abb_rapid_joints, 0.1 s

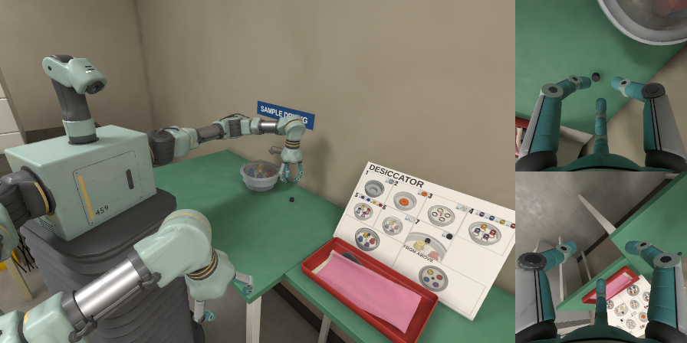R joints 86 30 -76 102 -113 97 132, 489 -30 136, -1 39 -92, -1 92 39, 80, tips 0 -48 147, 41 24 147, -42 24 147. L joints 76 85 -67 85 -135 123 87, 381 610 104, -1 0 -100, -64 77 1, 36, tips 0 26 146, 22 -13 146, -22 -13 147. Torso joints 342. Base. Camera 725 -332 616, -42 79 -44, 87 48 3
T_ROB_R: MoveAbsJ [86.4,29.7,-75.6,101.7,-112.7,97.2,131.9], vmax, fine, tool0;
T_ROB_R: g_MoveTo 80.2;
T_ROB_R: Set_thumb [0.0,-48.3,146.8];
T_ROB_R: Set_index [41.5,23.9,146.6];
T_ROB_R: Set_middle [-41.6,24.1,146.8];
T_ROB_L: MoveAbsJ [75.8,84.6,-67.0,85.1,-134.8,122.6,87.3], vmax, fine, tool0;
T_ROB_L: g_MoveTo 35.6;
T_ROB_L: Set_thumb [0.0,26.0,146.2];
T_ROB_L: Set_index [22.4,-12.9,146.5];
T_ROB_L: Set_middle [-22.2,-12.9,146.7];
Set_torso [341.9];
Set_base [0.0,0.0,0.0];

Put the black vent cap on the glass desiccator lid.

T_ROB_R: MoveAbsJ [86.4,29.6,-75.6,101.6,-112.6,97.2,131.8], vmax, fine, tool0;
T_ROB_R: g_MoveTo 80.5;
T_ROB_R: Set_thumb [0.0,-48.5,146.7];
T_ROB_R: Set_index [41.9,24.4,146.5];
T_ROB_R: Set_middle [-41.9,24.4,146.9];
T_ROB_L: MoveAbsJ [73.3,83.7,-67.2,84.5,-132.6,118.3,89.9], vmax, fine, tool0;
T_ROB_L: g_MoveTo 36.2;
T_ROB_L: Set_thumb [0.0,26.2,146.3];
T_ROB_L: Set_index [22.7,-12.9,146.6];
T_ROB_L: Set_middle [-22.7,-13.0,146.7];
Set_base [0.0,-0.1,0.0];
